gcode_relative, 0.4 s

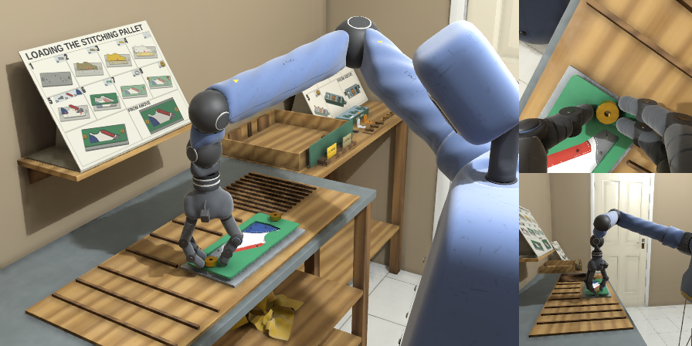R 695 -130 59, 0 0 -100, 88 48 0, 30, tips 0 -27 176, 15 26 178, -15 26 178. Base. Camera -132 906 826, 51 -77 -39, -84 -54 -3

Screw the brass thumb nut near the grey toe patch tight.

G91 G1 X0.9 Y-1.3 Z-0.5 A0.1 B0.0 C40.7 S31.6
